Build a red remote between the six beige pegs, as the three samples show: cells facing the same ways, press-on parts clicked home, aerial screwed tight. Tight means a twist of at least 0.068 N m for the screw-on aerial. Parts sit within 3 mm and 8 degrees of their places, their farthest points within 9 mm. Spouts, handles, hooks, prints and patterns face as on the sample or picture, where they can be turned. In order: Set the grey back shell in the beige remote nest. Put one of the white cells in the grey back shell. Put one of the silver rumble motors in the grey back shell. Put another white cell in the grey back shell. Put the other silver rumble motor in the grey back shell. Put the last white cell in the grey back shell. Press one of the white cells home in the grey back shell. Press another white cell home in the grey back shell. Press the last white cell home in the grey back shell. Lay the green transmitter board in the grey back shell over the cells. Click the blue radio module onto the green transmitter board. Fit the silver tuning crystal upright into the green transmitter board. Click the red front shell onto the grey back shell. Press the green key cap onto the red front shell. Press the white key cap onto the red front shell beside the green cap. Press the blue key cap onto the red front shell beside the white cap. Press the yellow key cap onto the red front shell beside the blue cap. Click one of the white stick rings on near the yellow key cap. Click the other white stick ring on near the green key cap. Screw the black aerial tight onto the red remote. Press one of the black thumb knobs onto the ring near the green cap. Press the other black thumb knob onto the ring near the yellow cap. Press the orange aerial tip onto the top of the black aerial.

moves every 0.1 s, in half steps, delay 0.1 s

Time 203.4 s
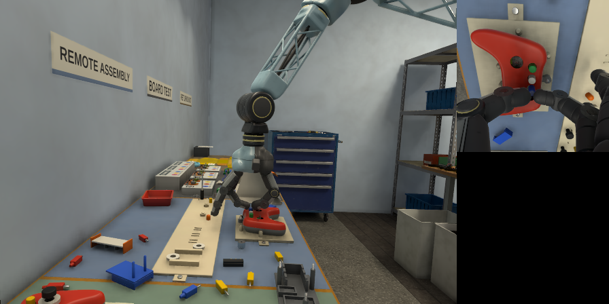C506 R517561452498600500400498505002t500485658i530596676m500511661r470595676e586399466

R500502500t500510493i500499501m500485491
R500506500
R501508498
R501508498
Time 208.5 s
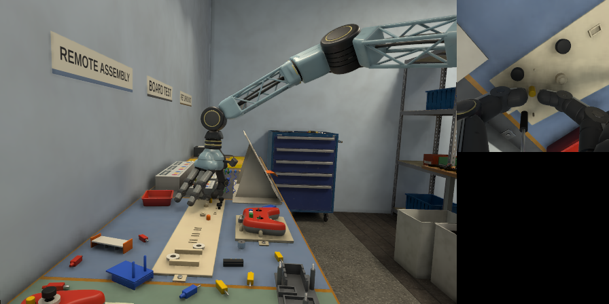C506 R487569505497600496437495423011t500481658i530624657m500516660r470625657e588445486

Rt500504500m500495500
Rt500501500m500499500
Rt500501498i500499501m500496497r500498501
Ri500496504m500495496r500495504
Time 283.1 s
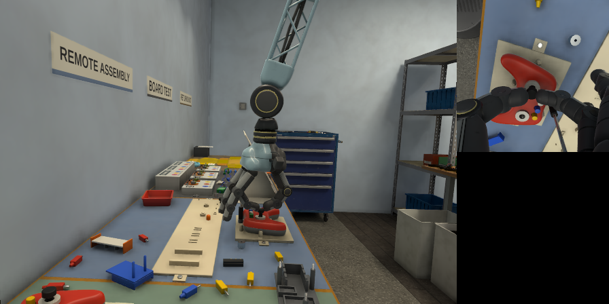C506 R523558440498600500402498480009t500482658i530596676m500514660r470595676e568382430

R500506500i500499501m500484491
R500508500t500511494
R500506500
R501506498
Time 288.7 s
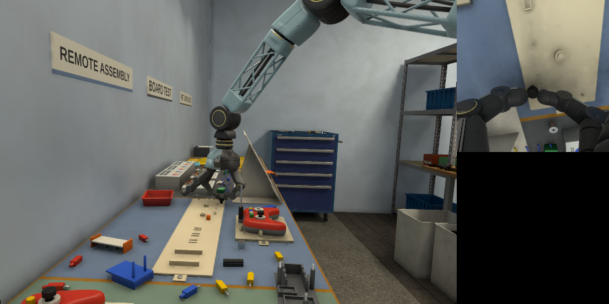C506 R496569504497600501404497526010t500481659i530624657m500515660r470625657e566417460

Rt500499499m500499499
Rt500502498i500497502m500495497r500498502
R501492498i500494505r500496504
R501474498t500504498i500493506m500494497r500495504
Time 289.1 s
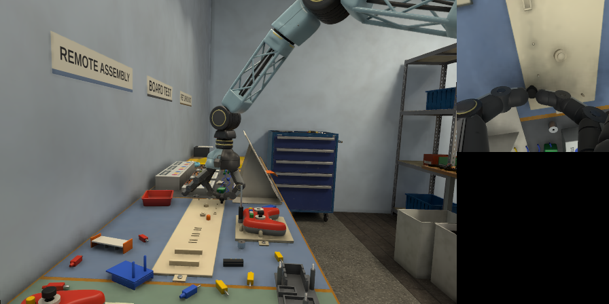C506 R496568504497600501404497526009t500481658i530623658m500514660r470624658e566417459

R500450500i500494505r500494505
R500428500i500492506m500493497r500494505
R500410500t500505497i500492506m500492496r500492506
R500396500t500506497i500492505m500491496
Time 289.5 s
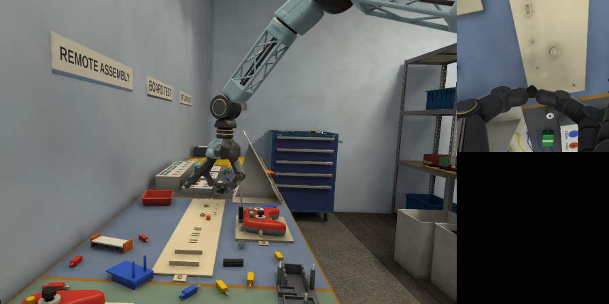C506 R496555504497600501404496526009t500481658i530613666m500514660r470616664e569407457

R501388498500502500500t500507496i500492505
R504384495i500493504m500490495r500495503e537430480
R516410473t500508496i500492504m500489494r500494504e536432475
R533452443i500492504m500488494r500493505
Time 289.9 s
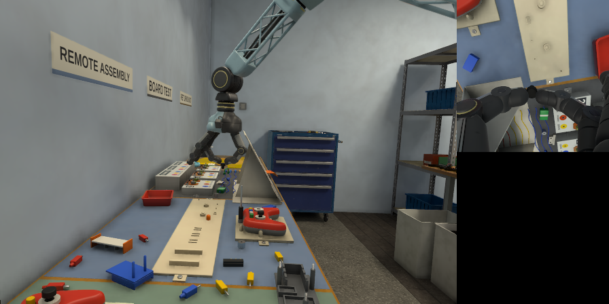C506 R497535503496600502404496527009t500481658i530605671m500514660r470610668e574396453

R545498417498502499500t500508495i500492504r500492504
R550526408498504499500r500495503
R554542410
R554548410499502498500i500497501r500496502
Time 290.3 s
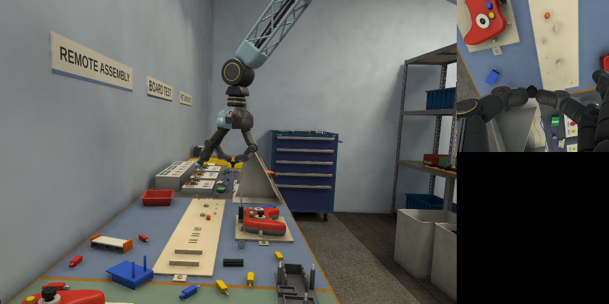C506 R507536485496600501404496529009t500482658i530597675m500514661r470602673e579383444

R552548407501504498500i500498501r500497501
R552546407
R549544412m500487493r500498501
R545542424498502499500r500496501
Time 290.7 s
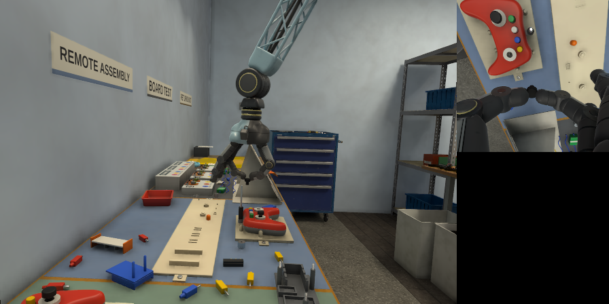C506 R517545468496600502405496530009t500482658i530595676m500514661r470599675e577380439

R537538440
R525534457
R514526475
hold
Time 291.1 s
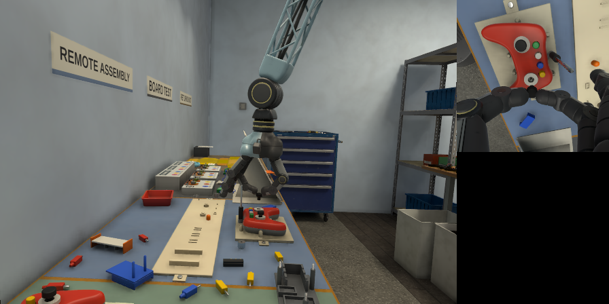C506 R523552457496600501405496531009t500482658i530595676m500514661r470595676e574380434

hold
hold
R500500500
R498502501
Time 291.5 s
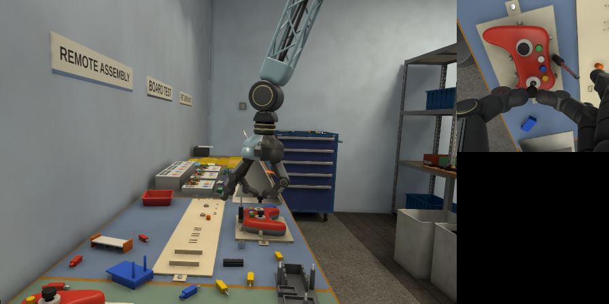C506 R524553456497600501405496531009t500482658i530595676m500514661r470595676e573381434

R497502503501500498500
R497506503
R497512503
R498514501
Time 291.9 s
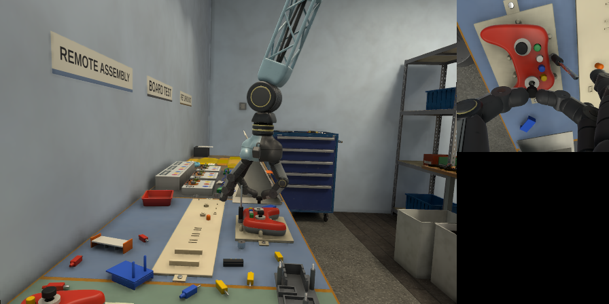C506 R523554457497600501405497531009t500482658i530595676m500514661r470595676e572381434

R499514502
R500512500
R500510500
R500506500
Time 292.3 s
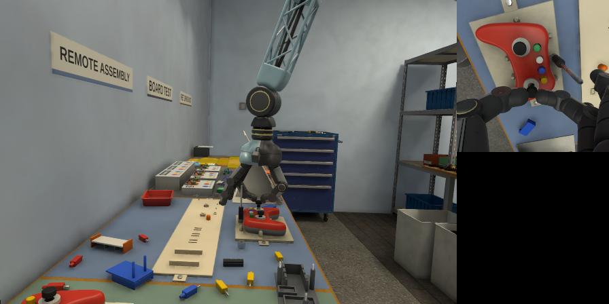C506 R523557457498600501405497531009t500482658i530595676m500514661r470595676e570384435

R501504498
R501504498
R500502500
hold
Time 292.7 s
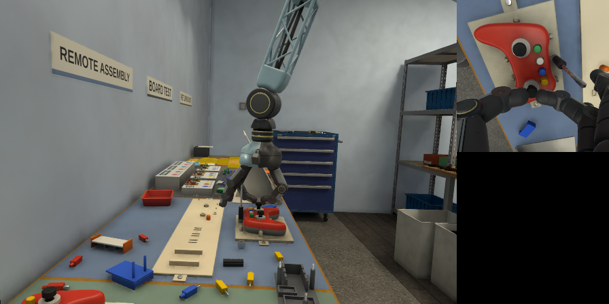C506 R523558457498600501405497531009t500482658i530595676m500514661r470595676e570384435

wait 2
R500502500t500510495m500485491
R500506500t500510494m500484490
R500508500t500511494m500483490
R500508500r500500501
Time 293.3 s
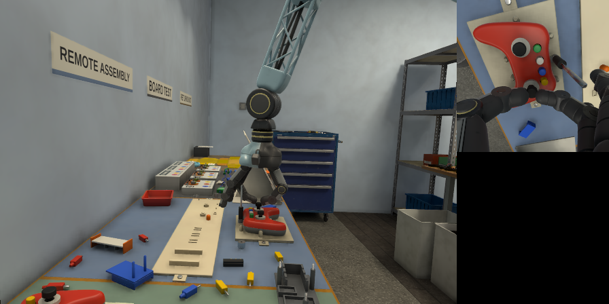C506 R523559457497600501405497531008t500482659i530595676m500514661r470595676e569385435

R500508500
R500510500
R500512500
R500514500
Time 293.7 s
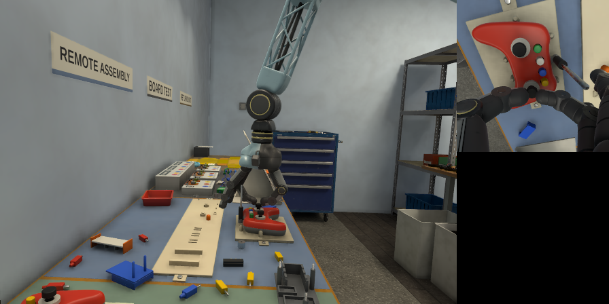C506 R523559457497600501405497531009t500482658i530595676m500514660r470595677e569385436

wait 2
R500510500t500505498m500491496
R500504500t500500501m500499500
R500502500t500499500m500501500
R501498498
R501488498t500498500m500502500
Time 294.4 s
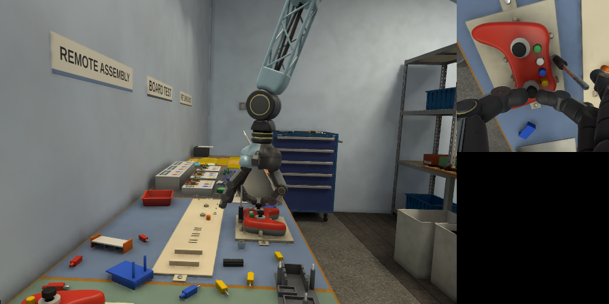C506 R523559457497600501405497531009t500481658i530595676m500514660r470595677e569385435

R500478500t500499500i500505497r500505497
R493470502t500498500i500516491m500503500r500517491
R483466501t500499500i500517491r500523486
R459472505i500521487r500521486
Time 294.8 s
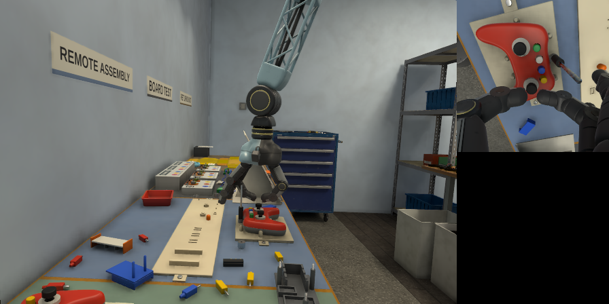C506 R522555457497600501405497531013t500480658i530604671m500517660r470605672e571382434

R433482507500498500500i500515489r500511491
R409492511499496502500i500511491r500508493
R399500512501496502500r500505495
R394506513501496502500r500504496e461546505
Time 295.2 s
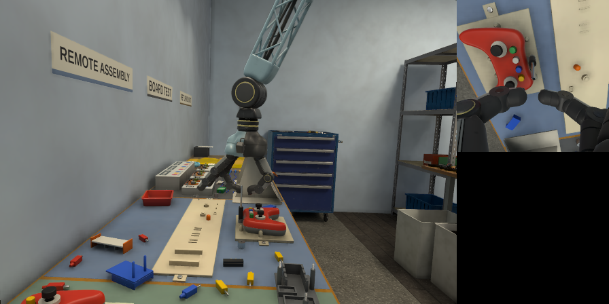C506 R510551458497600501405497530015t500479658i530621660m500518660r470620661e569384433

R399516512501494502500i500502499r500503498
R422538510t500501500
R450556506
R477558501
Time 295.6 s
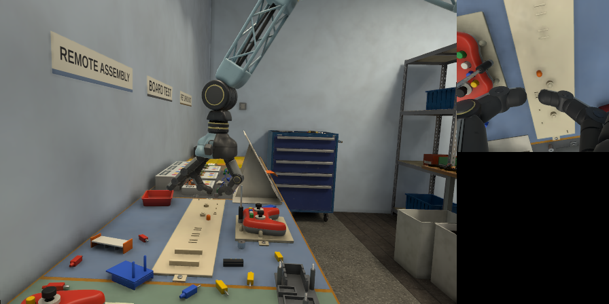C506 R490555461496600501404496527015t500479658i530625657m500518660r470626656e560395435

R493546502
R501526502
hold
hold
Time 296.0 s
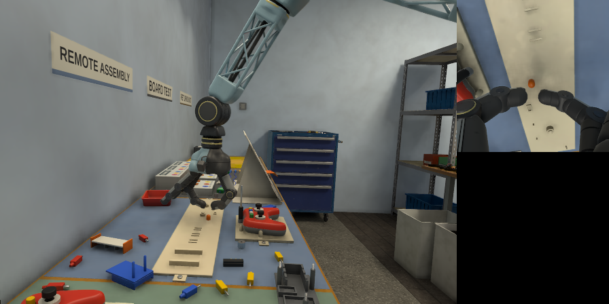C506 R487565461496600501404496527014t500480658i530625657m500518660r470625657e555403436

hold
hold
R501510498499498502500
R501520496
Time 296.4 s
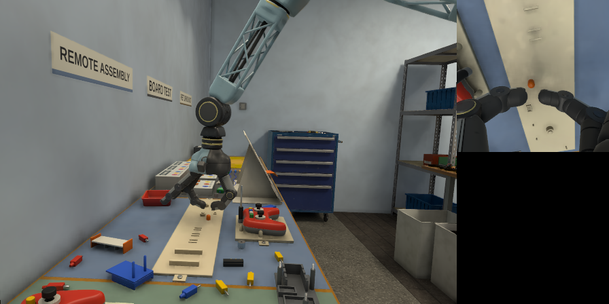C506 R487564461495600502404495527014t500480658i530625657m500518660r470625657e556403436

R503526497
R501522498
R501518498
R500512500
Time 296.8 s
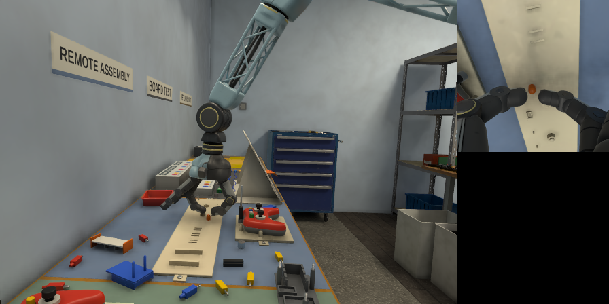C506 R487569461495600501404495526014t500480658i530625657m500518660r470625657e554406437

R500506500
hold
hold
Rt500502500m500498500
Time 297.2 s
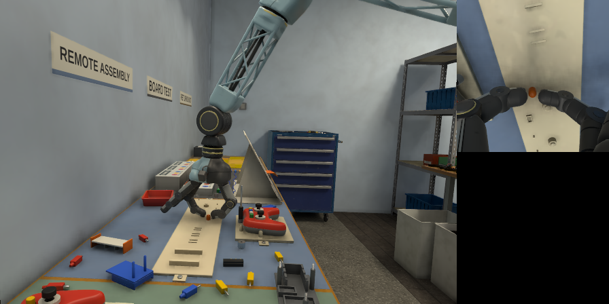C506 R487571461495600501404495526014t500480658i530625657m500518660r470625657e554407437

Rt500505500m500495500
Rm500495500
Rt500504500m500495500
Rt500504500m500495500
Rt500499499m500499499
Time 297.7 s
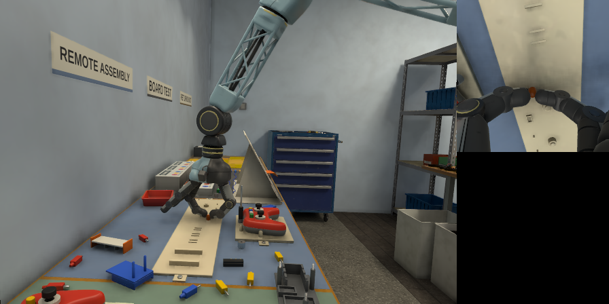C506 R487570461495600501404494526005t500485658i530625657m500513661r470625657e554407437

Rt500501498i500498501m500496497r500499501
Rt500502497i500495504m500494495r500495504
R500498500t500504497i500493506m500493496r500491508
R500482500i500492506
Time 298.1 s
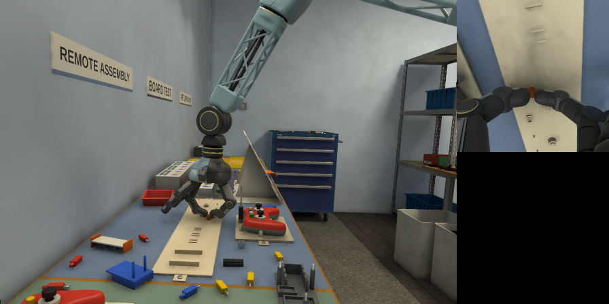C506 R487571461495600501404495526005t500484658i530621660m500512660r470622660e554407437

R500464500t500505498i500492506r500492506
R500440500i500492506r500492506
R502422499i500492505r500492506
R510404495500498500500i500492505r500492505
